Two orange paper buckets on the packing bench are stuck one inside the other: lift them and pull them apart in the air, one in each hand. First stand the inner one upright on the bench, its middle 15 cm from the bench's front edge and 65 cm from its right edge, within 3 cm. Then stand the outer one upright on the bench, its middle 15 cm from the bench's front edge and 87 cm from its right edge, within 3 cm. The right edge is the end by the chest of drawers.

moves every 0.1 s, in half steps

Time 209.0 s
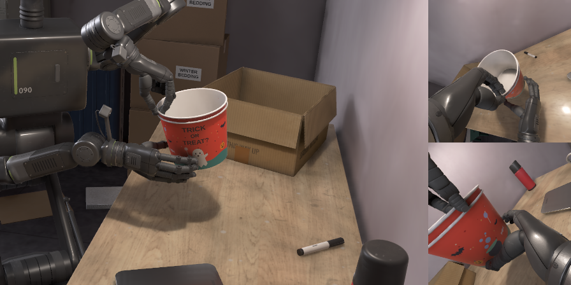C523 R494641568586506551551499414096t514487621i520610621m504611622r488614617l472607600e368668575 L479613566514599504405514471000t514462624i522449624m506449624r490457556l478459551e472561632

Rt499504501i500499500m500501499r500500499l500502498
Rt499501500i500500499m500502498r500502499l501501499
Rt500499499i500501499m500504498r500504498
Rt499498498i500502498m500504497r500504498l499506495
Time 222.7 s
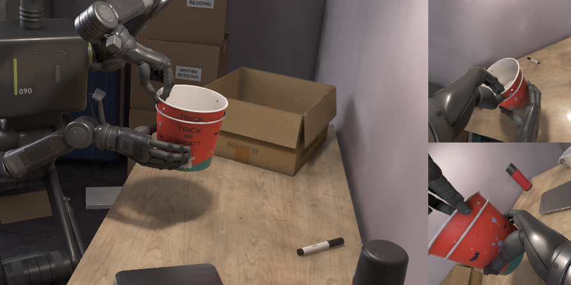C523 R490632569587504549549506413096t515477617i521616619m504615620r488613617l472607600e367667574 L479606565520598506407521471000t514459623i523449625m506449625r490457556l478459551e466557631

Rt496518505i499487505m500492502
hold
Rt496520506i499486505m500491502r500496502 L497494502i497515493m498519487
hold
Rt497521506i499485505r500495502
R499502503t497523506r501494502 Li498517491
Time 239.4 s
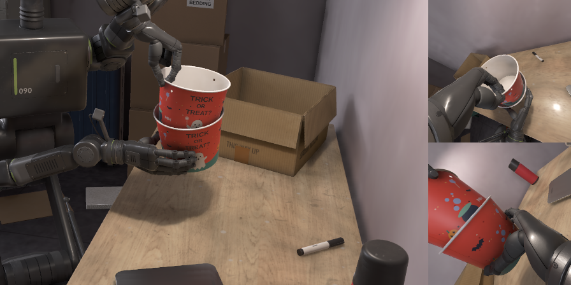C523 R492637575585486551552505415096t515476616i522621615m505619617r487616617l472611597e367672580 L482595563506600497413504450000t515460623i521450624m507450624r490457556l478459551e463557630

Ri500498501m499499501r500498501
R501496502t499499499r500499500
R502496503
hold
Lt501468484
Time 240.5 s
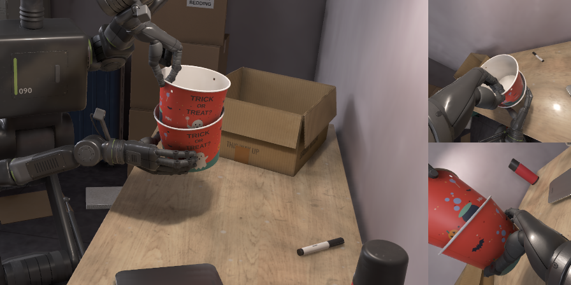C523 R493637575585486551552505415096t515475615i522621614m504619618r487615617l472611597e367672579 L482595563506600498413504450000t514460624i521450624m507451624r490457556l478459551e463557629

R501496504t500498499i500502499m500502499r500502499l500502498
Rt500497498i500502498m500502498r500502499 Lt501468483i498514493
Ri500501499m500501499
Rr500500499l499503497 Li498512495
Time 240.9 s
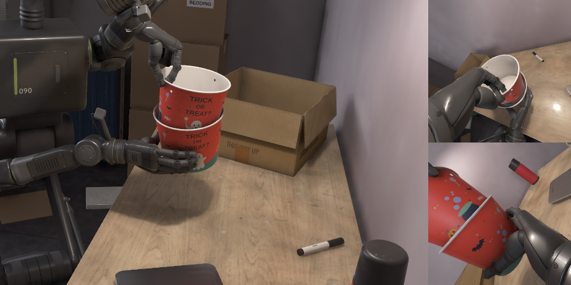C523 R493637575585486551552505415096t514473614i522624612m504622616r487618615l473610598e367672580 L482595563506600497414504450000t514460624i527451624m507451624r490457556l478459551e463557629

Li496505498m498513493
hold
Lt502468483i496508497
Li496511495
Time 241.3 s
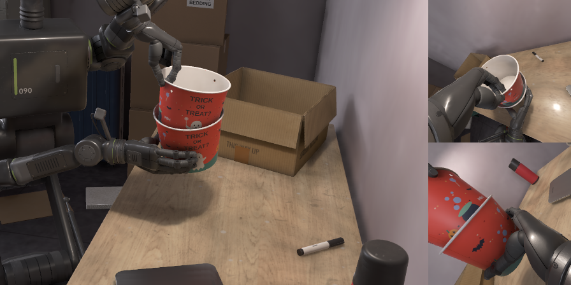C523 R493637575585486551552505415096t514473614i522624612m504622616r487618615l473611598e367672580 L482595563506600497413504450000t514459623i525449625m506450624r490457556l478459551e463557629

Ri500497502r500499501l499492505
Rt501505503i499496502m500498501l499503497
Rt501506503
Rt500506503m500498501
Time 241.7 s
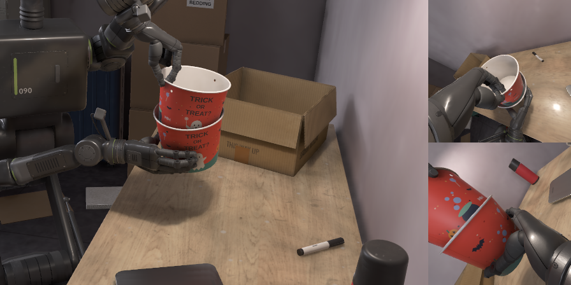C523 R493637575585486551552505415096t514474615i521623613m504621616r487618615l472610598e367672580 L482595563506600497413504450000t514459623i524449625m506450624r490457556l478459551e463557630

Ri500497502m500497501 Lt503469483i496512494
Rl499503498
Rt501503501i500496502r500498501
hold
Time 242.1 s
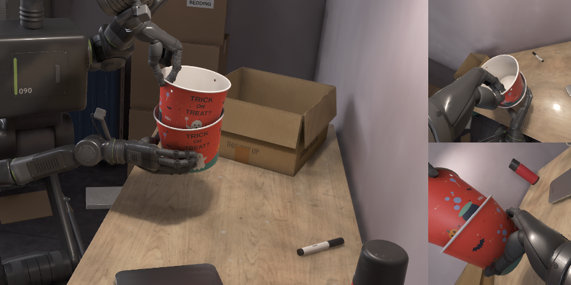C523 R493637575585486551552504415096t514475615i521623613m504621616r487618615l472613596e367672580 L482595563506600497413504450000t514459623i524449625m506450624r490457556l478459551e463557630

hold
hold
hold
hold
Rt499503502i501496502
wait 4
Lt504469484i496513494
hold
hold
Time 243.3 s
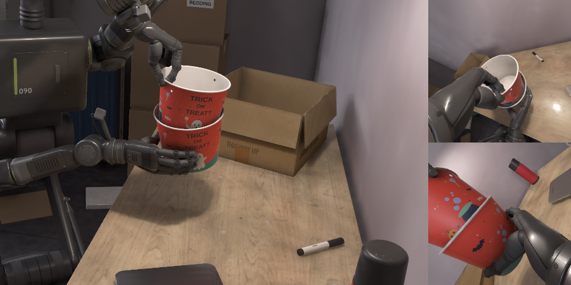C523 R493637575585486551552505415096t514475615i522622613m504621616r487617616l472613596e367672580 L482595563506600497413504450000t514459623i522449625m506450624r490457556l478459551e463557630

Li497516492
hold
hold
Li496511494m499513493
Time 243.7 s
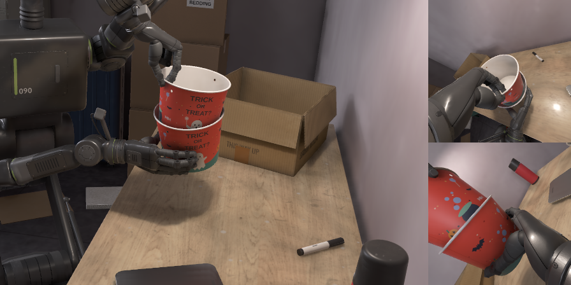C523 R493637575585486551552505415096t514475615i522622613m504621616r487617616l472613596e367672580 L482595563506600497413504450000t515460623i525450624m506450624r490457556l478459551e463557630

R499498503 Lt503468483i495510495
hold
Li496513494m500512494
Ri500497502m500497501r500498501 Li497515493
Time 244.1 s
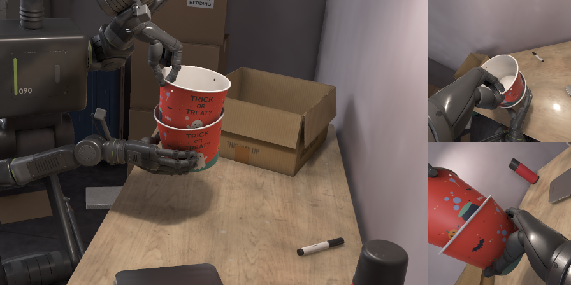C523 R493637575585486551552505415096t514475615i522622613m504620616r487617616l472613596e367672580 L482595563506600497413504450000t514459623i524449625m505449625r490457556l478459551e463557629

hold
Lt504469484i496513494m499514493
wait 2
Lm498515492
hold
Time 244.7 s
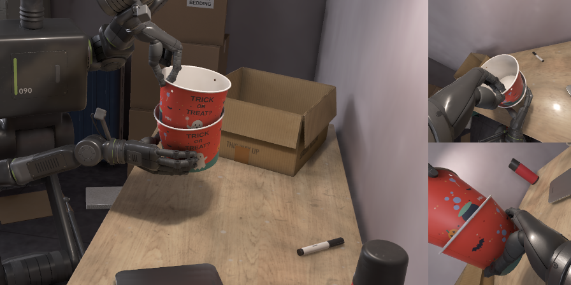C523 R493637575585486551552505415096t514475615i522622614m504620616r487617616l472613596e367672580 L482595563506600497414504450000t515459623i525449625m507450625r490457556l478459551e463557629

hold
hold
Lm499514493
hold
hold
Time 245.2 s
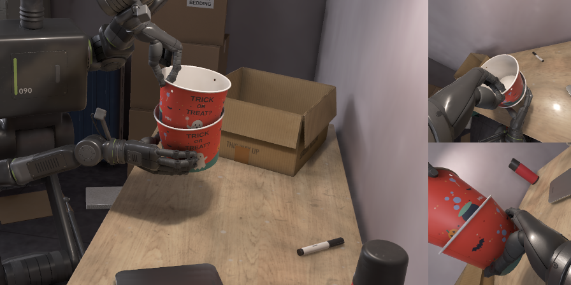C523 R493637575585486551552505415096t514475615i522622614m504620616r487617616l472613596e367672580 L482595563506600497413504450000t515459623i525449625m507450625r490457556l478459551e463557629

Lm498515491
hold
Rm501497502r501498501l500499500
Lt504469484m499514492
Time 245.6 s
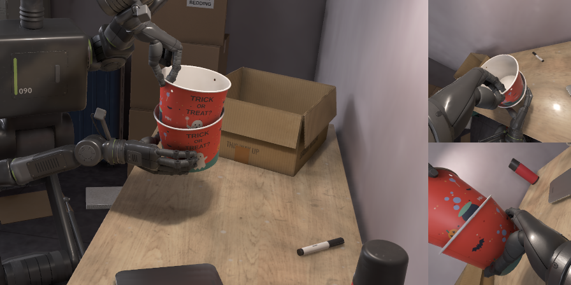C523 R493637575585486551552505415096t514475615i522622614m504620616r487617616l472613596e367672580 L482595563506600497413504450000t515459623i525449625m505450625r490457556l478459551e463557629

hold
hold
Rt499502501i500499501m500498501
R498496501t499500500i500501500m500500499r499500500
R498494501t500499499m500501499r500501499 Lm498515491
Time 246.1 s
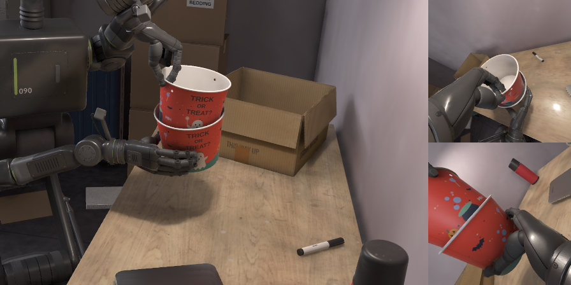C523 R493637575585486551552505415096t514475616i522623613m504621617r487617616l472612596e367672580 L482595563506600497413504450000t515459623i525449625m507450625r490457556l478459551e463557630

R497492499
R494490499i500499500
R494490499
R497490499m500499501r500499501 Li495514493m499514492
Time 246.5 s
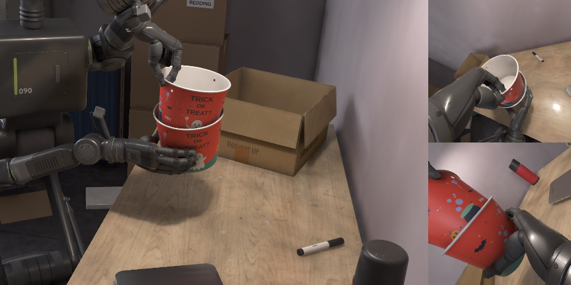C523 R493635575585486551552505415096t514474614i522623613m504622616r487618615l472612596e367671579 L482595563506600497413504450000t515459623i525449625m506450625r490457556l478459551e463557630

Rt501500501
hold
hold
Rt501501500m500498500 Li496515493
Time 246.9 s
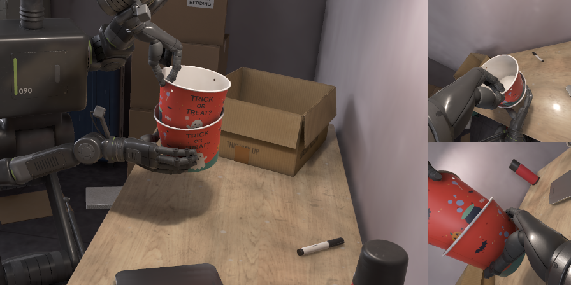C523 R493635574585486551552505415096t514473615i522623613m504622617r487617616l472612596e367671579 L482595563506600497413504450000t515459623i523449624m506450625r490457556l478459551e463557630

R497498502t500501500
R498504504t500501500i501499500
R499510506t501505502i500497501m500497501r500498501l500501500 Li494510495
R501516504t501507503i499496502
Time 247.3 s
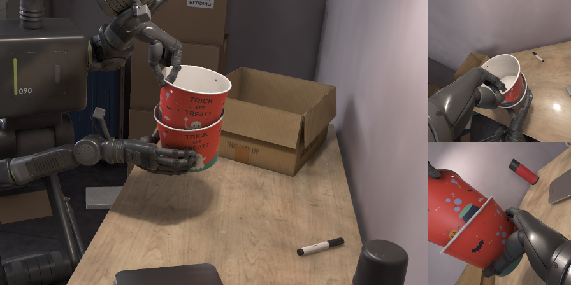C523 R493637575585486551552505415096t516475615i522622613m504620616r487617616l471613596e367672579 L482595563506600497414504450000t515459623i526449625m506450625r490457556l478459551e463557629

R501516504
R501514504t498505503 Li494513494
R501508504t498503502
R499500503i500498501m500498501 Lt504470484i495515493
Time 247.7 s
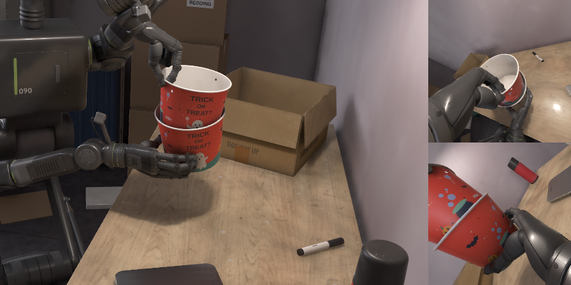C523 R493639575585486551552505415096t515478617i521621614m504619617r487616617l472613596e367673580 L482595563506600497413504450000t515459623i524448625m506449625r490457556l478459551e463557630

R498494501 Li496516492
R497488499t499503501i500498502m500498501r500499500
R496482498t500502500i500498501 Li494513494
R496480498t501501500i500499500m500499500 Li497518491
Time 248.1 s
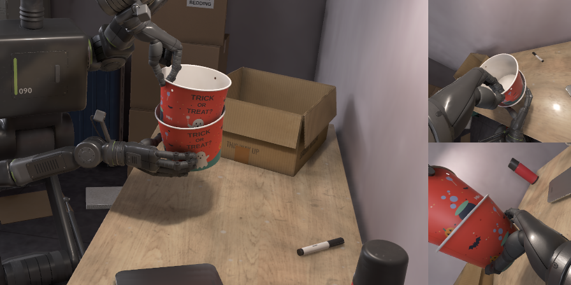C523 R493637575585486551552505415096t513478617i521620615m504618617r487615617l472613596e367672580 L482595563506600497413504450000t515459623i522448625m506449625r490457556l478459551e463557630

R497482499t502500500i500501499m500501499r500501500
R497484499 Li496516492
Li495514493
R498494501
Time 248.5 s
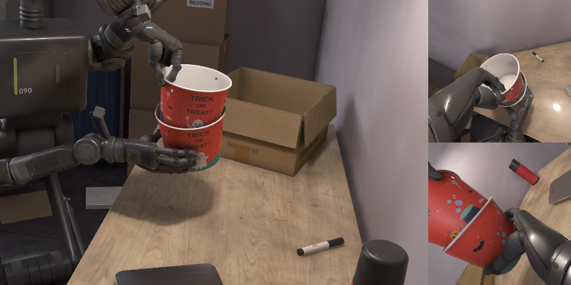C523 R493635574585486551552505415096t514478617i521622613m503620616r487616616l472613596e367671579 L482595563506600497413504450000t516459623i524449625m506449625r490457556l478459551e463557629

Rm500499501
Ri501499501
Ri501498501
Rm501498501
hold
R499500503t500502502
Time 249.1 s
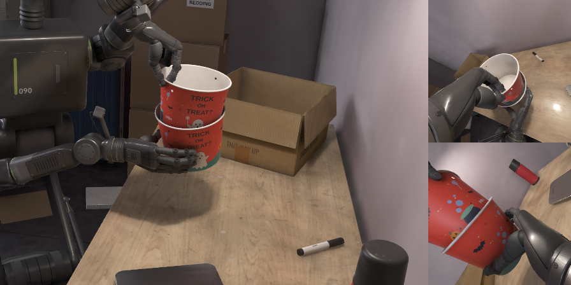C523 R493635574585486551552505415096t515477616i521621614m504619617r487616617l472613596e367671579 L482595563506600497413504450000t516459623i524449625m506449625r490457556l478459551e463557630

R501500504t500503502
R501500504
R501500504
Ri500498501
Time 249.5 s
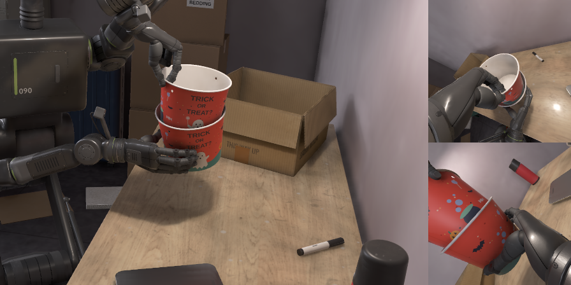C523 R493636575585486551552505415096t516477617i522621614m504619617r487616617l472613596e367671579 L482595563506600497413504450000t516459623i524449625m506449625r490457556l478459551e463557630

Rt499503501
Rt499504501i499498501
hold
Rt497502501i499499500m499500499r500501499l500501499 Lt502470484m498515491
Rt498502501i499500500
R498496501t499502500i500500499
R498492501t498502500m500500499
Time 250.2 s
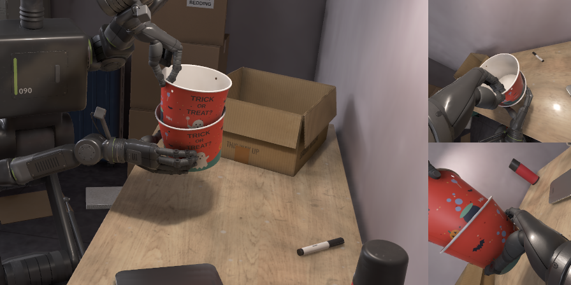C523 R493636575585486551552505415096t514477617i521622613m504620616r487617616l472614595e367672580 L482595563506600497413504450000t516459623i524449625m507449625r490457556l478459551e463557630

R498490501t499502500 Lm497516490
R498488501t500501500
R498488501t502501500i500499501
Rt503501501
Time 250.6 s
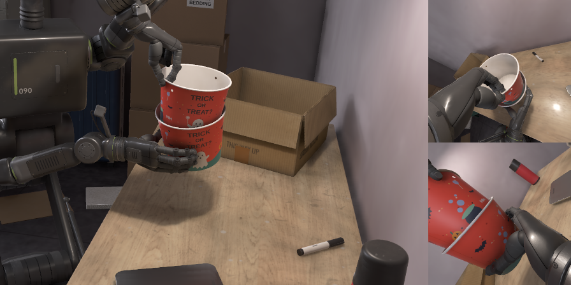C523 R493635575585486551552505415096t513477616i521622612m504621615r487617615l472614595e368671579 L482595563506600497413504450000t515459623i524449625m506449625r490457556l478459551e463557630

Rt503502501m500499501 Lm498515492
hold
Ri501499501
Rt502503502
R498498501
R498502501i501498501
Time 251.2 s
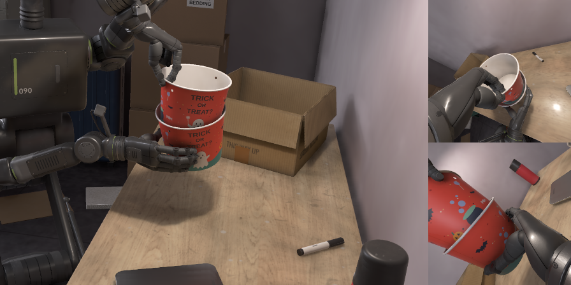C523 R493634575585486551552505415096t515478617i521623613m503621616r487617615l472614595e368671579 L482595563506600497413504450000t515459623i524449625m507449625r490457556l478459551e463557629

R499506503m501498501 Lm498516491
R499506503
R499504503
Rm500499501
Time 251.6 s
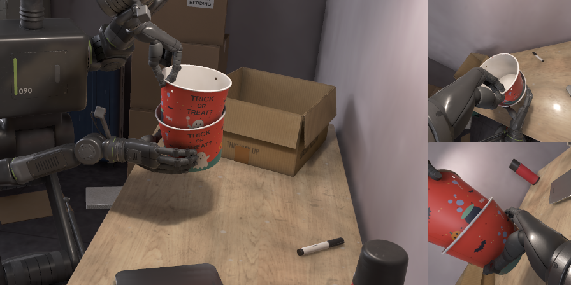C523 R493636575585486551552505415096t517477617i522622613m504620616r487617615l472614595e368671579 L482595563506600498413504450000t515459623i524449625m505449625r490457556l478459551e463557629

hold
Rt498503502i499498501
hold
Rt497501500i499500500m500500499r500501499l500502499
Rt496502500
R498496501i499501499
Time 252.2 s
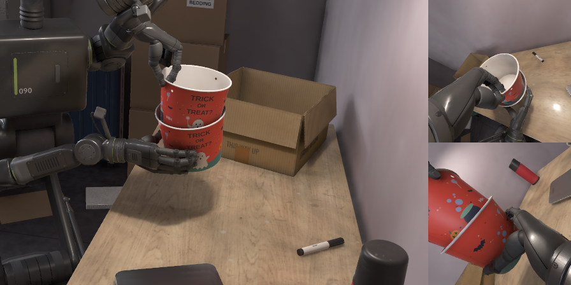C523 R493636575585486551552505415096t515477617i521623613m504621616r487618615l471615594e367671579 L482595563506600497413504450000t515459623i524449625m505449625r490457556l478459551e463557630

R498492501t498501499m499500499
R498488501t501501500
R498486501m499500500
R498486501
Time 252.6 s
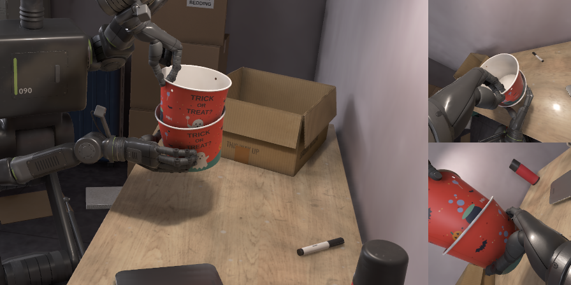C523 R493635575585486551552505415096t513477616i520624611m503622614r487619614l472614595e368671579 L482595563506600497413504450000t515459623i524449625m505449625r490457556l478459551e463557630

Rt503502501i501500500 Lt502471485m499515492
R499492503m501499500
Rt502504502
Rt500504502i500498501 Lm498516490
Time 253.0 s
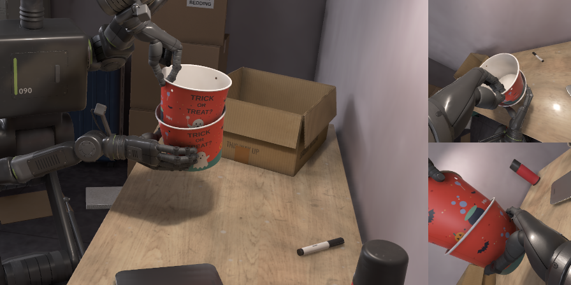C523 R493634575585486551552505415096t514478616i521624611m503622614r487619614l472614595e368671579 L482595563506600497413504450000t515459623i524449625m507449625r490457556l478459551e463557630

R498498501t500503502
Rm500499501r501500500
R498500501
R497502502
R497504502
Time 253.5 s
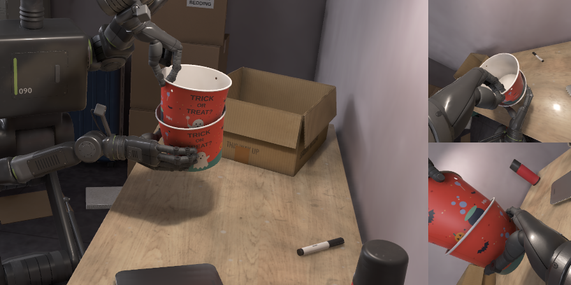C523 R493634575585486551552505415096t514478617i520624611m504623614r488619614l472615595e368671579 L482595563506600497413504450000t515459623i524449625m506449625r490457556l478459551e463557630

R497506502t499502501
R498506501
R498506501
hold
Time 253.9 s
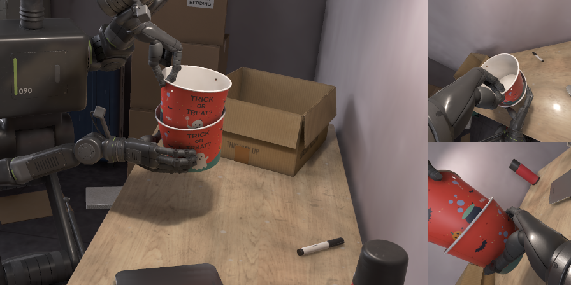C523 R493635575585486551552505415096t514478617i521624611m504622615r488619614l472615595e367671579 L482595563506600497413504450000t515459623i524449625m506449625r490457556l478459551e463557630

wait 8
Ri501498501
Rt498501500
hold
Ri500499501m501499500
Rt500502501
hold
hold
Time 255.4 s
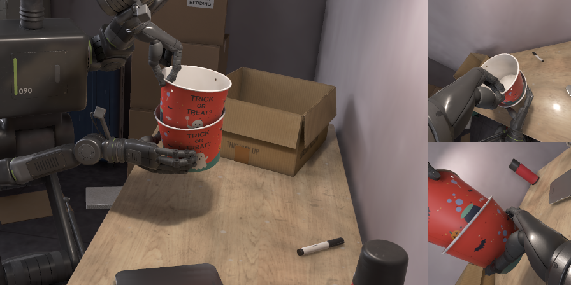C523 R493636575585486551552505415096t513477616i521624612m504622614r488619614l472615595e367671579 L482595563506600497413504450000t515459623i524449625m506449625r490457556l478459551e463557630

Rm500499501 L496498501504500495500
L494498499508498487500e473498484
Rt501502501 L492500498512498478500e455494479
Rt501501501 L491498497515498471500
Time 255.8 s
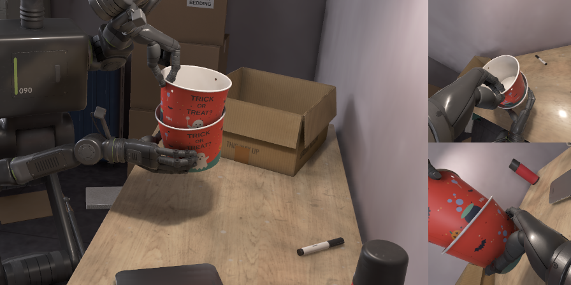C523 R493636575585486551552505415096t513477617i521624612m504622615r488619614l472615595e367671579 L482595563514599503415514450000t515459623i523449625m506450625r490457556l478459551e458556627

Rt500501500i500499500l500501500 L489500498518498469500e443502473
Rt500499499i500501499m500501499r500501500 L492498498518498469500e441504472
R494500499t499498498i500502498m500502498r500502499l500501499 L492498498516498470500
R489502498t500496498i500503497m500503497r500503498 L494500499516498473500e454512478
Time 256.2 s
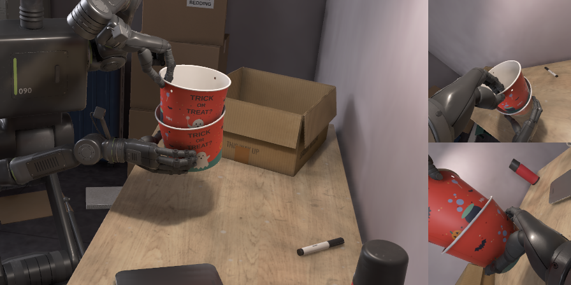C523 R493636575585486551552505415096t513477616i521624611m504622614r488620614l472615594e367672579 L481595563535592515421538452000t515458623i524449625m506449625r490457556l478459551e447557622

R484500494t500491494i500504497m500505496r500507494l499508493 L496500501512500478500t501472486
R482500491t501491494i500504497r500507494l498508492e485504496 L496498501508500483500
R482502491t501493495i500502499m500503498r500506495e485506496
R484502494t502501501i500500502m500498503r500496503l501498503e486504493
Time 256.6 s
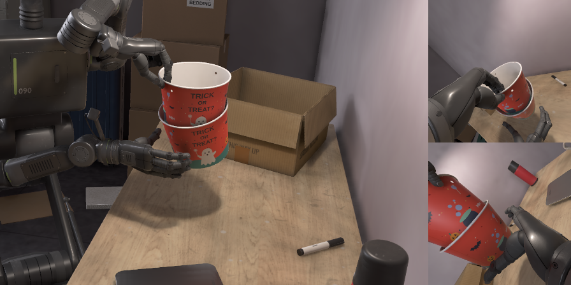C523 R489636573585486551552505415096t514468610i521628608m504627611r488627608l470623586e364672578 L481595562546587521426550454000t514458623i524449625m506449625r490457556l478459551e442558619

R488502496t501505504i500493506m500496504l501496504e487500492
R492500498i500495504m500495504l501496504e491498494
Ri500493505m500495504r500497502l501497503e496498498
hold
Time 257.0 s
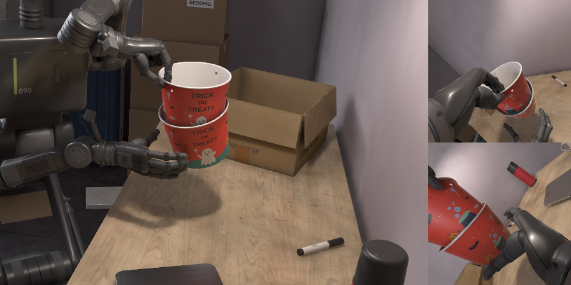C523 R488637572585486551552505415096t515472614i521623613m504622615r488622612l471618591e362672577 L481595562546587521426550454000t514458623i524449625m506449625r490457556l478459551e442558619

R498498501i500497503
Rt500501500
Rt500499500m500499500
Rt500507504i500494503m500496501
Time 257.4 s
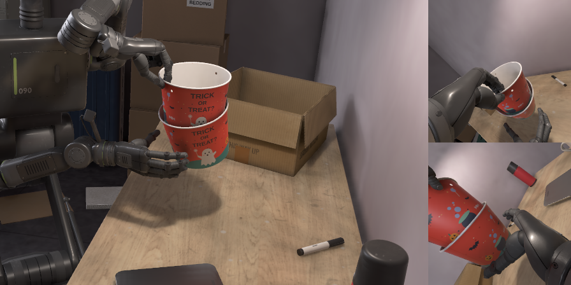C523 R488637572585486551552505415096t515473614i521620616m504620617r488621613l472617592e362672577 L481595562545587521426550454000t514458623i524449625m506449625r490457556l478459551e442558619

Rt500501500i500499500m500499500
Ri500501499m500501500 L499496503
hold
hold
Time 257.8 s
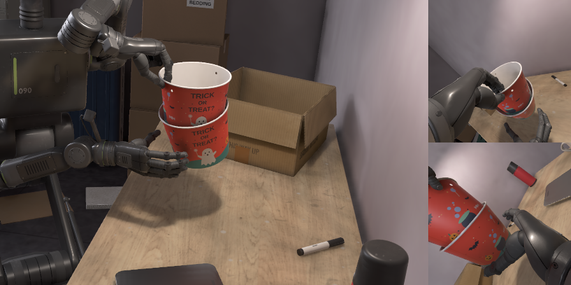C523 R488637572585486551552505415096t515475615i521619616m504619617r488621613l472617592e362672577 L481595562545587521426550454000t514458623i524449625m506449625r490457556l478459551e442558619

Rt501499500
hold
hold
hold
hold
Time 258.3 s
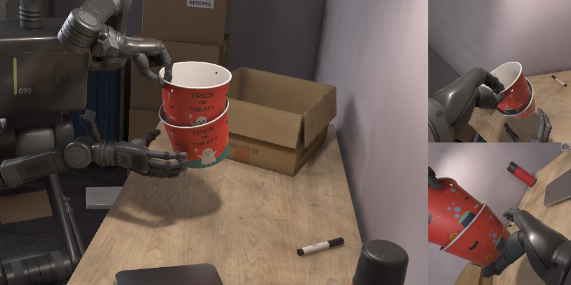C523 R488637572585486551552505415096t515474615i521620615m504620617r488621613l472617592e362672577 L481595562545587521426550454000t514458623i524449625m506449625r490457556l478459551e442558619

hold
hold
R504496502t500499499i500501499m500501499r499501500l500501499 L499496503498500504500
R507496503t500498499i500502499m500502498r499501499 L501496504493500512500
R509496503497500499500 L503496505491502518500
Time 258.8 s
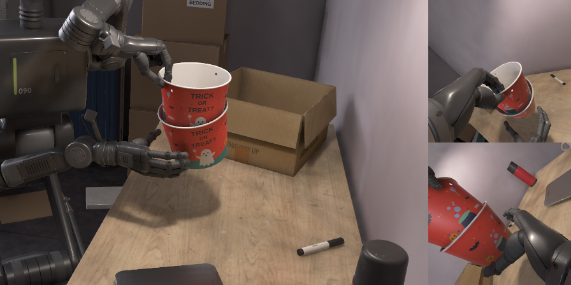C523 R488637572585486551552505415096t516474615i521620615m504621616r487621613l472617592e363672577 L481595562542589519424546453000t514458623i524449625m506449625r490457556l478459551e443558620

R511496505m500501499r500501499l500501499 L503496505488502522500e535494517
R512496504496500501500 L503496505487502523500
R512496504 L503496505487500523500e543498517
R511494502 L503496505488500522500
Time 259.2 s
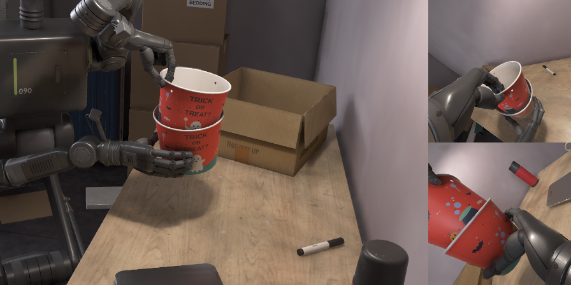C523 R491636572585487551552503415096t515472614i521622614m504622615r487622612l472618591e365671577 L481595563528596510418529451000t514458623i524449625m506449625r490457556l478459551e451556624

R509494503497500499500 L503496505487502520500
R507496503 L501496504489502517500
R505496504i500499500 L499496503492500513500
L498498501496500508500
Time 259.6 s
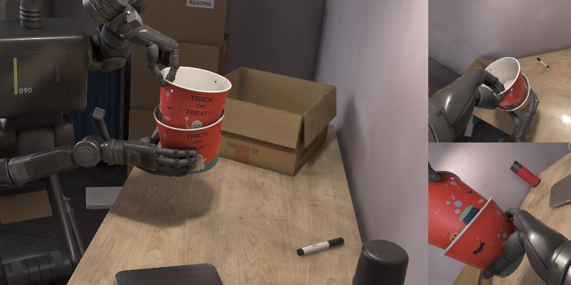C523 R493636573585487551552502415096t515472614i521622614m504622615r487622612l472618591e367670577 L482595563516599503415515450000t514459623i524449625m506449625r490457556l478459551e456555627

R500496500
hold
L497496502
Ri500499501
Ri500501500m500495504r500495504l500496504
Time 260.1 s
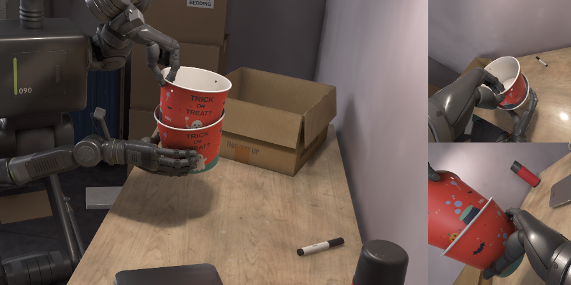C523 R493636573585487551552502415096t515472614i521622614m504622615r487622612l471618591e367670577 L482595563514599502415513450000t514459623i523449625m506449625r490457556l478459551e456555628

hold
Rm500495504r500495504l500496504
Rt500505503i500496502m500499500r500496503l500496503
Rt500507503i500495502
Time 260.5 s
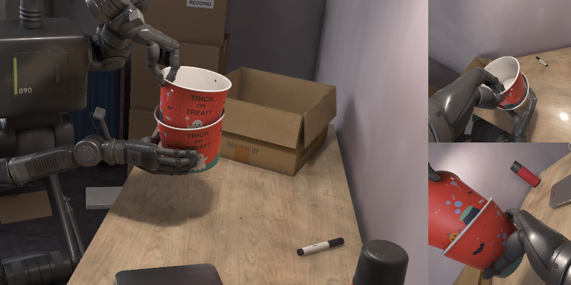C523 R493636573585487551552502415096t515472614i521622614m504619619r487617616l472613596e367670577 L482595563514599502415513450000t514459623i524449625m506449625r490457556l478459551e456555628

Rt500507504i500495503m500499500r500497501l500498502
Ri500496502m500497500l500499501
Rt500504502m500497501
Ri500495502m500497501r500499501l500498501
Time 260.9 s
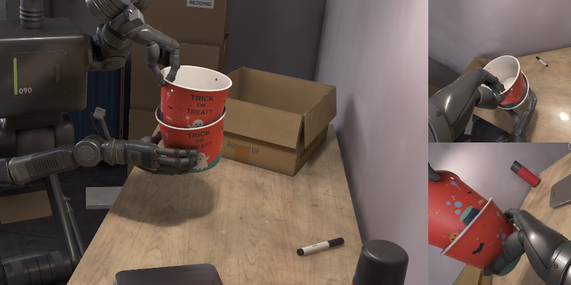C523 R493636573585487551552502415096t515476617i521619616m504617618r487614617l472611597e367670577 L482595563514599502415513450000t514459623i523449625m506449625r490457556l478459551e456555628

Rt500504501r500499501
Ri500496502m500498501l500499501
Ri500496502m500498501r500499501
Ri500496503m500497502r500499501l500499501
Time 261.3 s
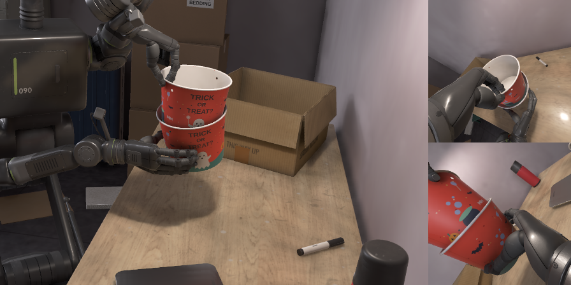C523 R493636573585487551552502415096t515479617i521618616m504616619r488613618l472610598e367670577 L482595563514599502415514450000t514459623i523449625m506449625r490457556l478459551e456555628

Ri500495503
Rt499501501r500498501l500499501
Rt499502501i500494502m500497501l500499501
hold
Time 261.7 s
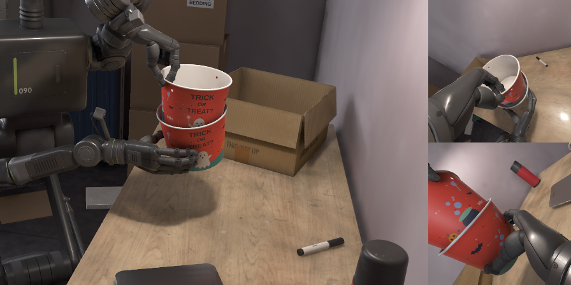C523 R493636573585487551552502415096t515479618i521616618m504614620r488611620l472608600e367670577 L482595563514599502415514450000t514459623i523449625m506449625r490457556l478459551e456555628

Ri500497502
R499498503t500501500i500500501m500500501 L497498502498500504500
R499496503t500499499i500502499m500502499r500501499l500501499
R502494503t500498499i500502498m500502498r500502499l500502498 L499498503497500507500
